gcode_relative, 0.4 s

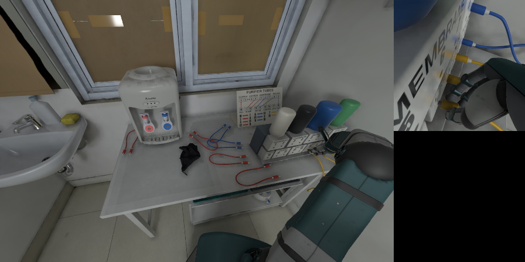R 642 -376 793, 33 32 -89, 28 -93 -23, 6, tips 14 34 125, 27 55 126, 4 55 127. Base. Camera 22 189 1397, 73 15 -66, 20 -98 0

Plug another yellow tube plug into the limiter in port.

G91 G1 X4.8 Y1.7 Z1.7 A-0.1 B-0.1 C0.6 S0.0
M100 (base) 0.0 0.0 -0.1
